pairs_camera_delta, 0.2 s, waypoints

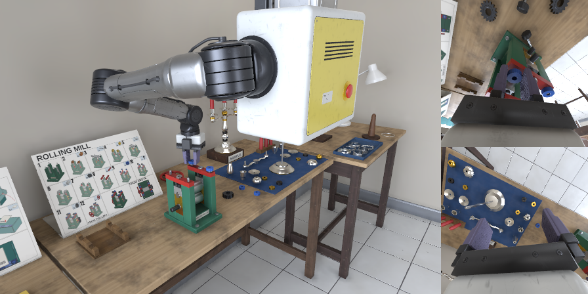R 244 -143 1338, 39 88 25, -12 32 -94, 94. L -107 48 1162, 3 94 33, 96 7 -28, 27. Base. Camera 625, -2 -95 -32

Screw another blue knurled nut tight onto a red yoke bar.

R: position x=+0 y=+0 z=+0 | L: position x=+0 y=+1 z=+0 rotation rx=+0.0 ry=-0.3 rz=-0.1 grip=+15 | base forward=+0 left=+0 turn_left=+0.0
